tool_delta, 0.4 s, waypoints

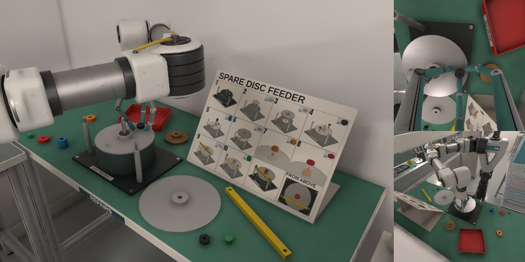R -177 527 923, 0 100 0, 91 0 41, 32, tips 0 -23 199, 20 11 200, -19 11 200. Base. Camera 627, 0 51 86, 100 0 0

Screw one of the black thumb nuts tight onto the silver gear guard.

R500501500500500393491t500505500i496497500m504497500
